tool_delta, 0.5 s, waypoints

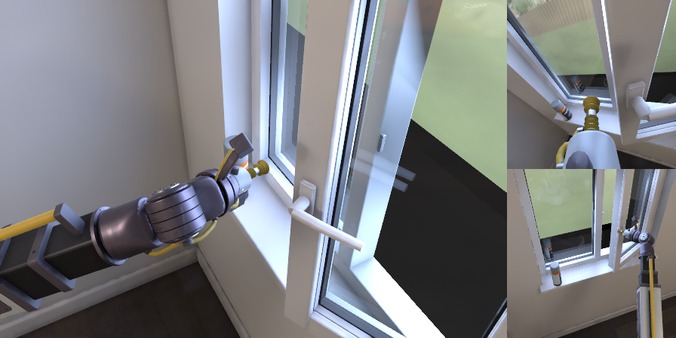R 14 528 577, 62 26 75, 76 5 -65, 40. Camera 1010, 0 68 73, 100 0 0

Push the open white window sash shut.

R535570514505529494500
